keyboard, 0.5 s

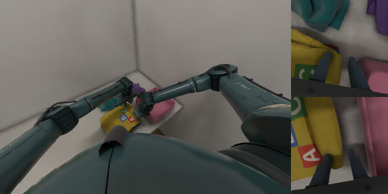R -34 557 300, -22 97 10, 77 11 63, 34. L -123 555 406, -9 99 11, 78 0 63, 34. Base. Head -14 50. Camera 1400, 0 77 64, 100 0 0

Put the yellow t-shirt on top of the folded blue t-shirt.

R> d1 r12 L> d1 r12
